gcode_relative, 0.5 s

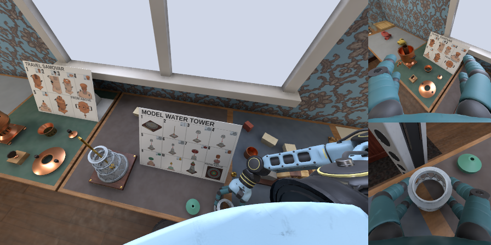R 135 -204 35, -38 67 -64, 87 49 0, 56, tips 19 -35 131, 19 37 131, -19 36 131, -19 -38 131. L 471 500 509, 91 16 -38, 17 -98 0, 112, tips 19 66 131, 19 -66 131, -19 -66 131, -19 66 131. Base. Head -18 54. Camera 121 -22 723, 56 -18 -81, -31 -95 0

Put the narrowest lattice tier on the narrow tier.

T1 G91 G1 X33.3 Y47.6 Z68.4 A0.1 B-0.3 C-2.7 S41.7
